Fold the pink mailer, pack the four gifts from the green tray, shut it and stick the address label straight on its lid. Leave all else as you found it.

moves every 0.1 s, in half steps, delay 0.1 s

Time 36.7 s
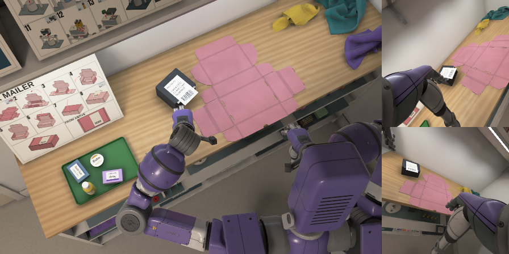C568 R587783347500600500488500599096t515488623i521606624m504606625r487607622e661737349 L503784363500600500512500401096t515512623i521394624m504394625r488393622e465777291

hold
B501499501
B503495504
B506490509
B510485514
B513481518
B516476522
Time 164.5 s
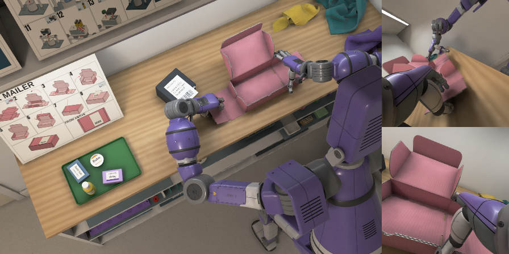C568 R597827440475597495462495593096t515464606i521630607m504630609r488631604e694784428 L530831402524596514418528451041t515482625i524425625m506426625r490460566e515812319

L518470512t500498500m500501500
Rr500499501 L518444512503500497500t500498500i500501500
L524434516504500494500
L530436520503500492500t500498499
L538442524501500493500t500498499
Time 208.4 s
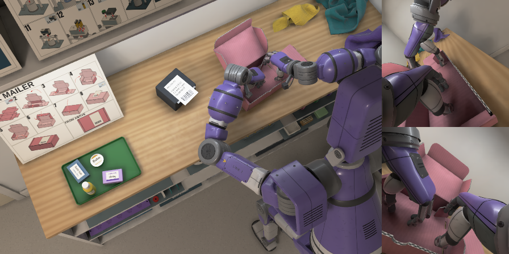C568 R588825445492599514449484585064t515507624i521586626m504586625r488587621e679780431 L569833428499600500419499441038t515479624i523425625m507427625r490460566e528809351

R513500467461500477500 L498524494t501487498i500506500m500505499
R513500469461500477500 Lt501489498r500500497
R508500477474500484500t500497500i501501499 Lt500507501i501502501m500498501r500500499
R504500490t500494500 Lm500496501r500500503
R502498510509500505500t500492500
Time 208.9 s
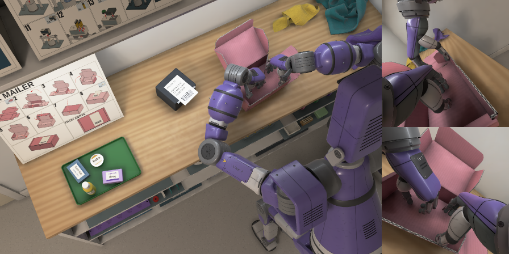C568 R592825437508599486450517585057t515514625i521586625m504586625r488587621e676777432 L569833428500600499419500442029t516473624i524428625m507430625r490460563e528809351

R500494528526500516500t499489499i500500501e525498497 Lt499506501m500497501
R512492536527500515500t499491499 Lt499505501i500500501
R528490532t500499500 Lm500498501
R537488528t500502500i499500500 Lt499504500
R534478525t500503500
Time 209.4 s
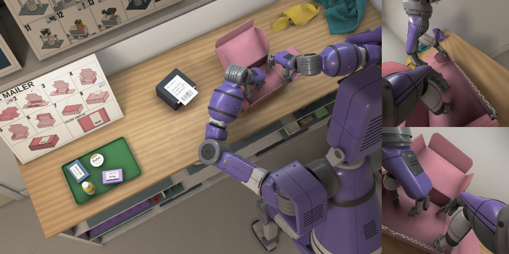C568 R596823444500600500449500586067t515504624i521586626m504586625r488587621e685777430 L569833428500600499419499441036t515478625i524427625m506428625r490460566e528809351

R530464520t500502500 Lt499504500m500497501
R524452516500498500500 Lt500502500i499499501
R520458513501480502500 Lt500499500
R518472512500456506500
R516484513501440508500e560502478 Lt500498500
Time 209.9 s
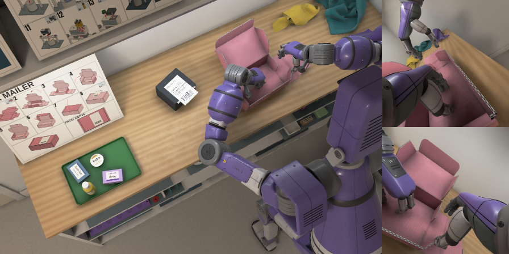C568 R603813448499600500440499580064t515507624i520586626m504586625r488587621e695774428 L569833428500600500419500442040t515481624i524427626m506427625r490460566e528809351

R516486513501434508500e554502478
R515486511501434508500e538504483
R513486512501434508500 Lt500499500
R516488513501436508500
R516486513501436508500 Li500499500
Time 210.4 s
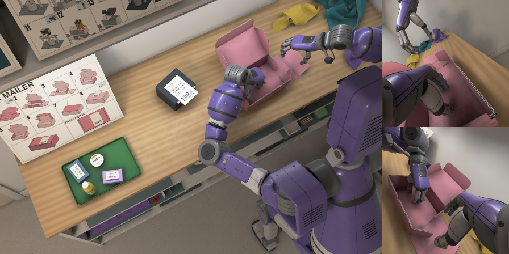C568 R607809450492600499406493532064t515507624i520586626m504586625r488587621e704776424 L569833428500600500419500442038t515480624i523427626m506427625r490460566e528810351

R516486513503436507500
R513488512503434507500
R513488512501434508500
R513488512501436508500e454502520
R511488511502446506500e457496517 Li500500501
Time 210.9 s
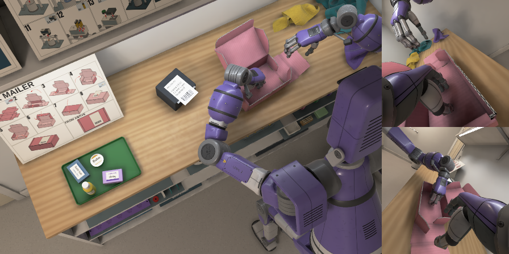C568 R611804453486599494405485473064t515507624i520586626m504586625r488587621e698778427 L569833428499600500419499442038t515480624i524427625m506427625r490460566e528809351

R507492508501458504500e464498512
R504498505501476502500e479500506 Lt500499500
hold
hold
Lm499498501
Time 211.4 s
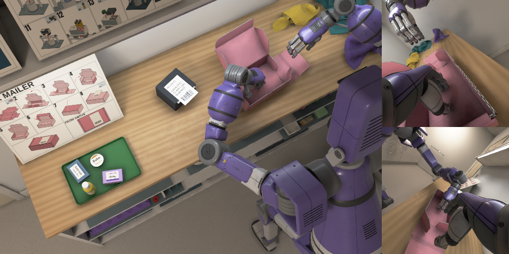C568 R613803454485598491416482450064t515507624i520586626m504586625r488587621e693778428 L569833428500600500419499442038t515479624i524427625m506427625r490460566e528809351

hold
hold
Lm500498501
R498502505 Lt501500500
hold
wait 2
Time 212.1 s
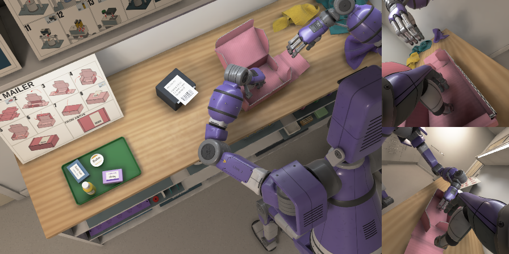C568 R613803454485598491415482450064t515507624i520586626m504586625r488587621e692778429 L569833428500600500419499442038t515479624i524427625m506427625r490460566e528809351

R497506503499516498500
R494510502499532496500
R495512504500548494500
R493516503499562492500
R491516504497568493500 Li499500500
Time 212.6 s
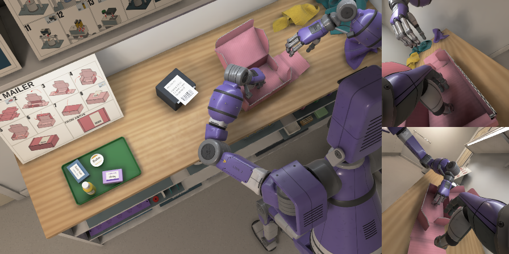C568 R612805455487599495403487481064t515507624i520586626m504586625r488587621e700778426 L569833428500600500419500442038t515479624i524427625m506427625r490460566e528809351

R491516504497568493500e535484484 Lm501498501
R491516504499566492500e523480488
R491518504499566492500e512484493
R491520504497568493500
R491522504497568493500
